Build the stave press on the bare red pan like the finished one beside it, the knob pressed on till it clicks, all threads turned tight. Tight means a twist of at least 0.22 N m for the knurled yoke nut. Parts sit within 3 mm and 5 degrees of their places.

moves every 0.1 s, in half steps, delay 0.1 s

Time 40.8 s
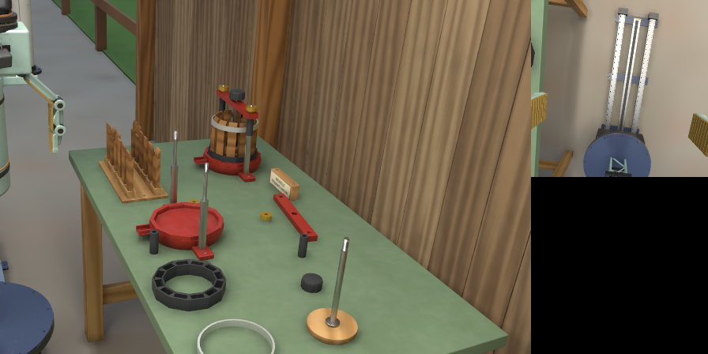C525 R390628516500600500410500457176e349453580

hold
R512508505
R531518511
R557534519500502500500
R576548528500504500500
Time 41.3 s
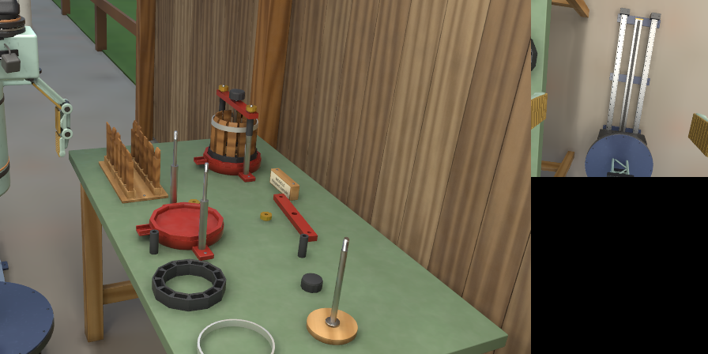C525 R396631518500600500410500457176e354455579

R590558532
R595558534499502498500
R596558536499502498500
R596560536499504496500
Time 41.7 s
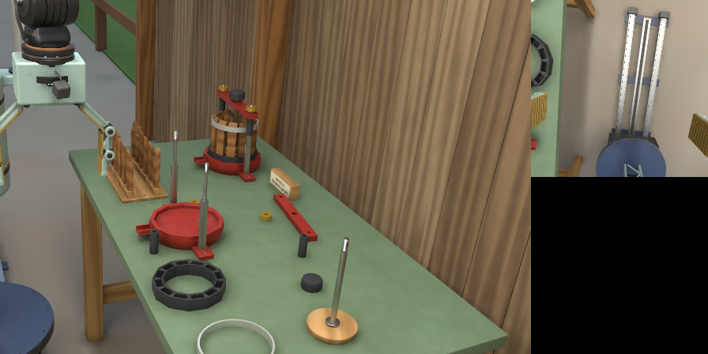C525 R416644526498600500409499459176e371464577

R595560534
R595558534501502496500
R598558535501502496500
R598562535501504496500
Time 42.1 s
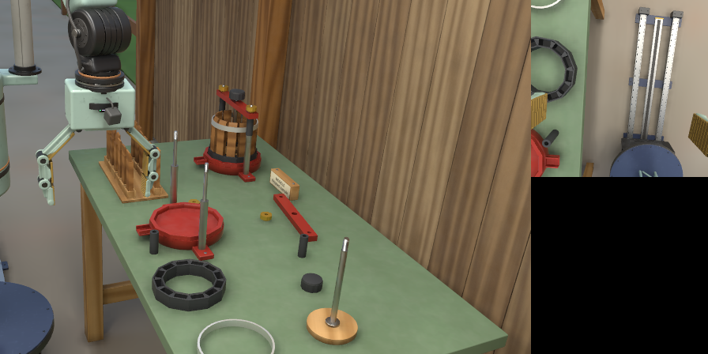C525 R437657533498600500408498462176e388475577

R593560535
R595560534499502496500
R595560534499502496500
R598560535500504494500
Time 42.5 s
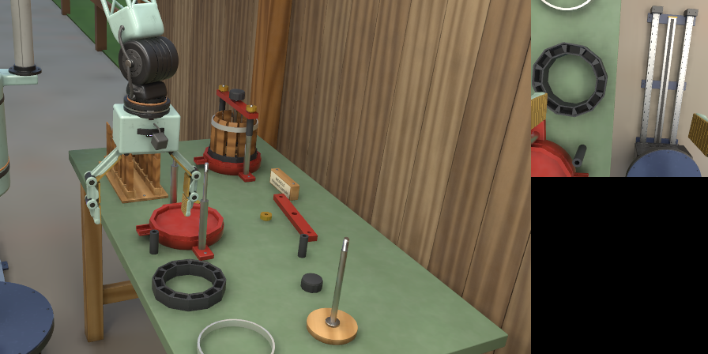C525 R457670541497600500407498464176e405489580

R593562533500504494500
R586570531
R569584524
R545596515
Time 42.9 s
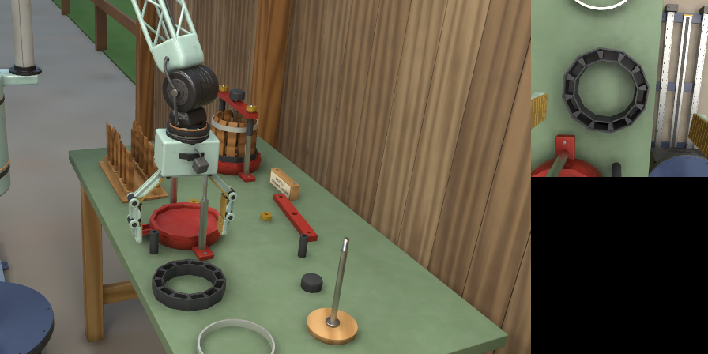C525 R474683547498600500406498466176e416500582

R521588506500502494500
R507566502
R499536498
R499514498
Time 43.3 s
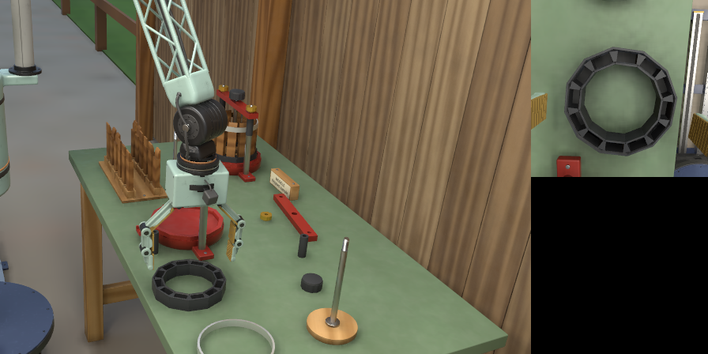C525 R478700548499600500406499467176e426514580

hold
hold
R499504498
R497524499
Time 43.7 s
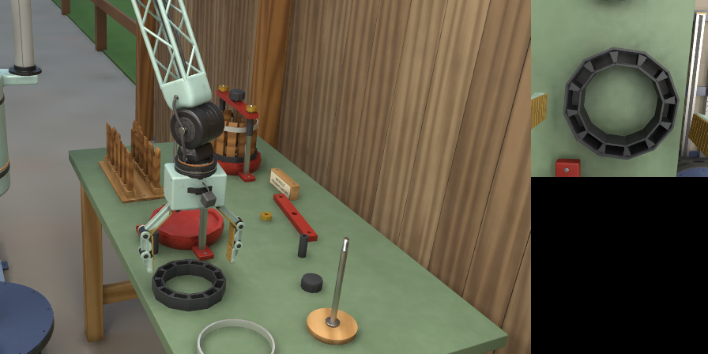C525 R478701548500600500406500467176e426515580

R497544499
R498552501
R500544500500500500464
R500526500
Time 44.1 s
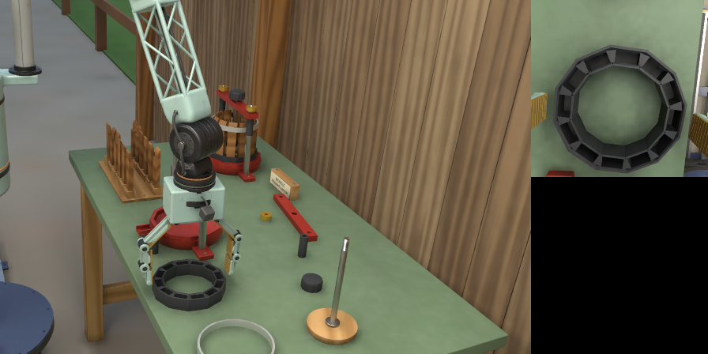C525 R478709548500600501406500467176e428521578

hold
hold
R500500500
hold
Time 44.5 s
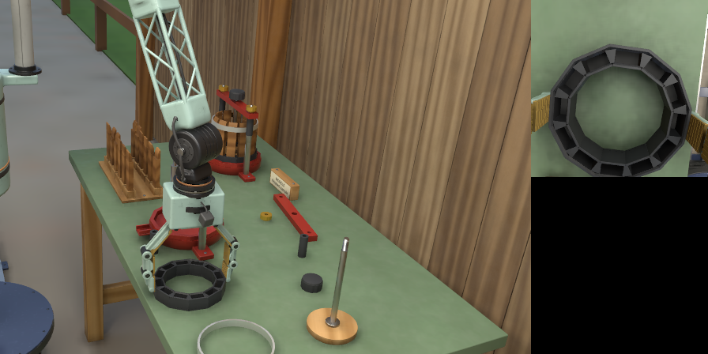C525 R478712548500600501406500467163e429524577

R500496500
R500474500
R500446500
R500410500
R500388500
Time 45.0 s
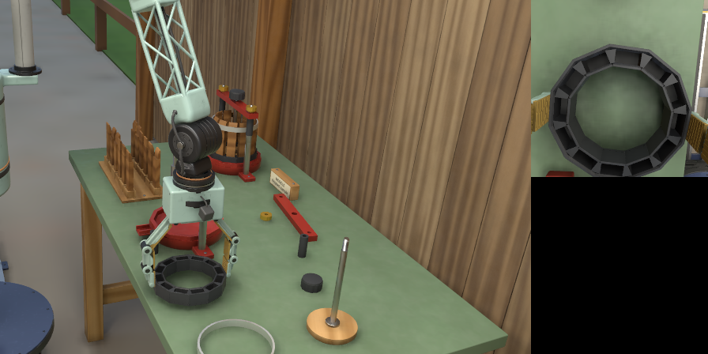C525 R478704548501600500406501467163e425515579

R500376500
R502374499
R500374500
R500372500
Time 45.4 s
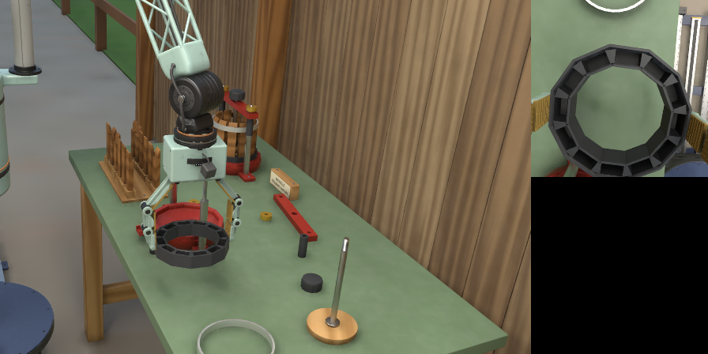C525 R478681548501600500406501467163e418501584

R499374504
R498380513
R496398546501498502500
R492422580501496502500
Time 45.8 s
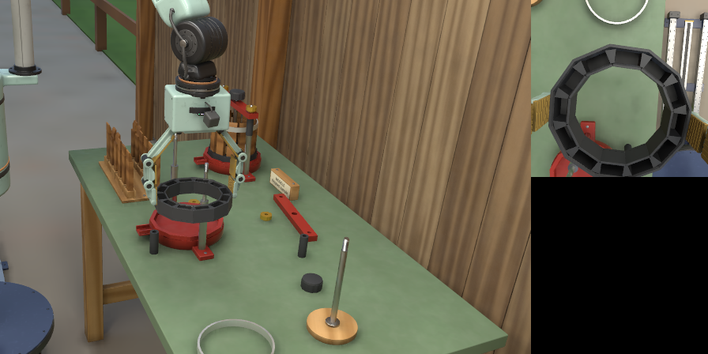C525 R478651550501600500406501467163e405480594

R489452609499494503500
R487474620501494504500
R486486624503494503500
R486486624505494503500
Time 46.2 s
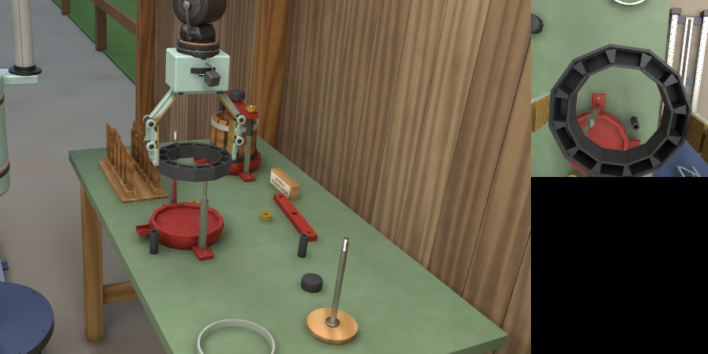C525 R475642570501600498407500463163e402471606

R484484625505494503500
R485486623504494501500
R485500621
R486520612503496503500
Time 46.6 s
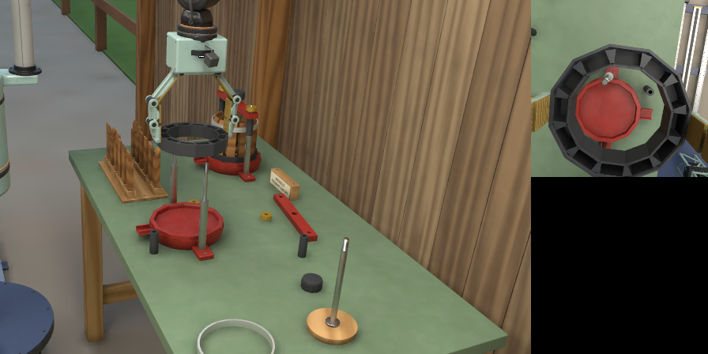C525 R472640597501600498409500459163e400464622

R492562578503496503500
R497602541
R498626513
R501626502
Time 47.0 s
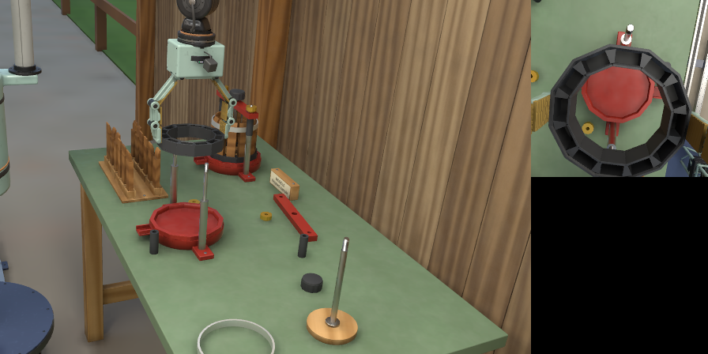C525 R470651614500600498410499457163e407468630

R502624499
R500626500
R500622500
R499614498
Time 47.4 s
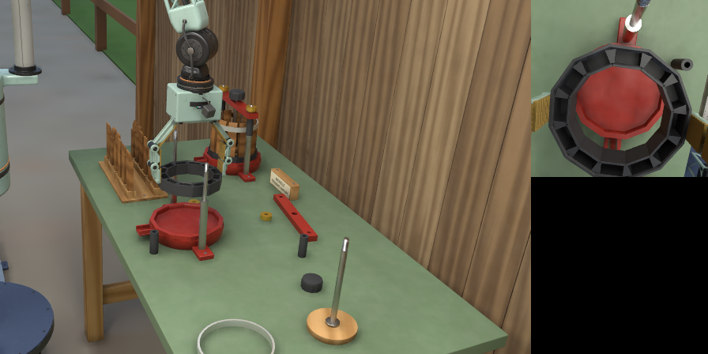C525 R470682615499600500410499457163e428491625

R499590498
R499560498
R498528501
hold
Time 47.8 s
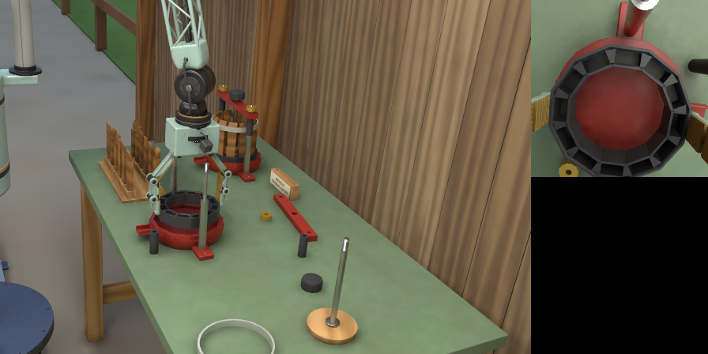C525 R470699614499600500410499457163e435503623

hold
hold
hold
R499502498
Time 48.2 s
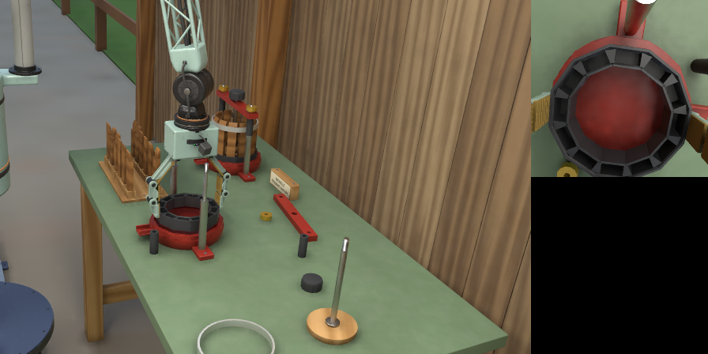C525 R470700615500600500410500457163e435503623

R499504498502500499500
R499508498
R499510498
R500510500
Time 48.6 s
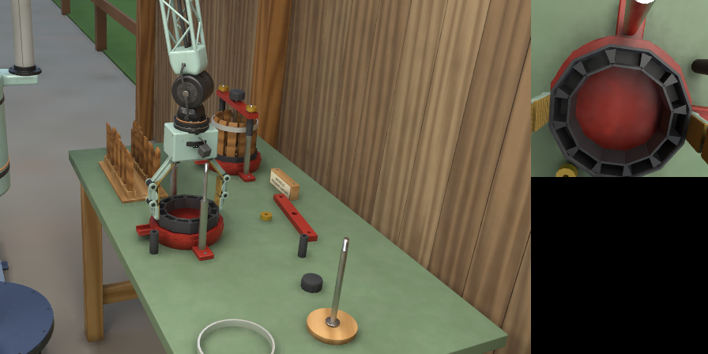C525 R470701614500600501410500457163e436504622

R500510500
R500510500
R500510500
R500506500
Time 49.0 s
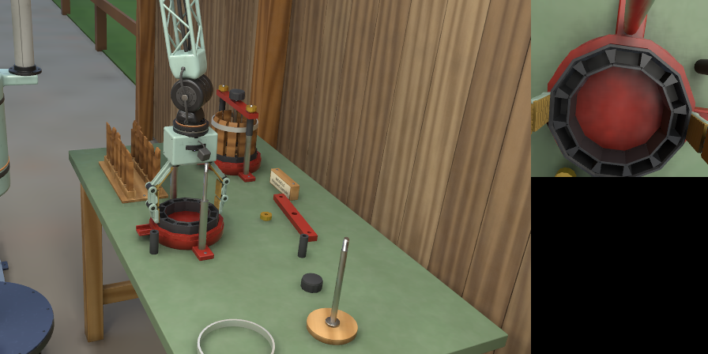C525 R470704614500600500410500457163e437505622

hold
R500500500500500500500
hold
R500500500500500500513
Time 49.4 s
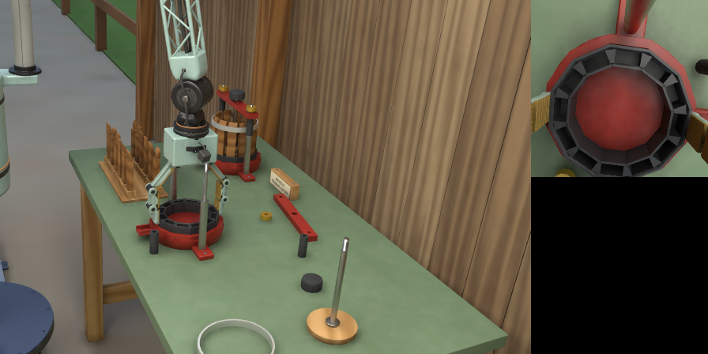C525 R470704614500600501410500457163e437506622

hold
hold
hold
R500496500
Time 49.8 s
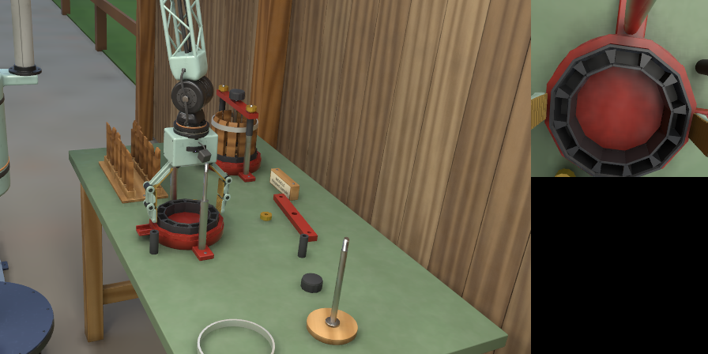C525 R470704614500600500410500457176e437506622

R500478500
R500454500
R500426500
R500404500
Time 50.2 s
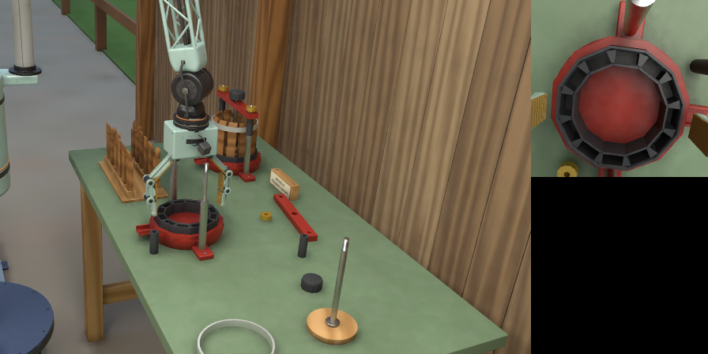C525 R470695614501600500410501457176e432498623

R500390500
R500388500
R500388500
R500388500
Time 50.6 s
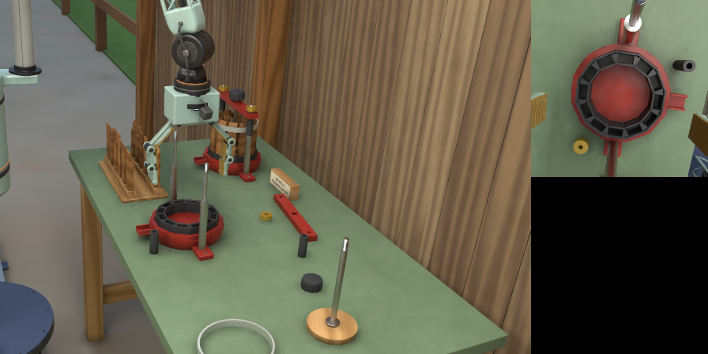C525 R470674614501600500410501457176e422484625

R500392500
R500400500
R500424500
R500450500
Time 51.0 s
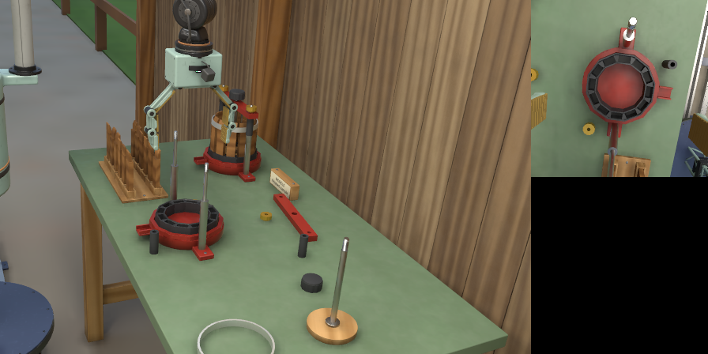C525 R470649614501600500410501457176e405467629

R502476499
hold
hold
hold
